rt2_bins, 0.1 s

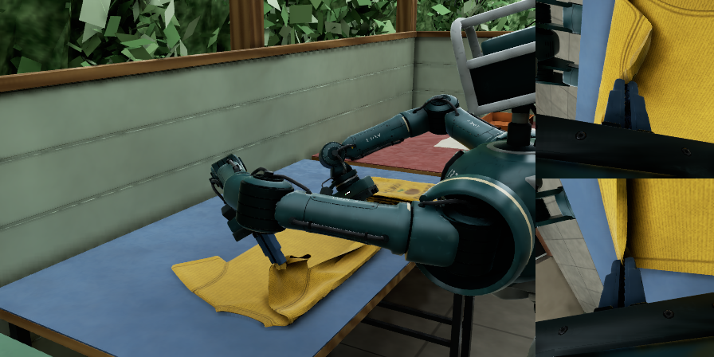R 390 -223 827, -55 0 -83, 83 0 -55, 3. L 448 129 861, -56 -1 -83, 83 1 -56, 3. Base. Camera -165 1082 1354, 53 -80 -27, -84 -55 -2

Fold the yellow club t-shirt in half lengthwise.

0 129 128 127 128 131 128 254 132 128 123 128 132 128 252 128 128 128
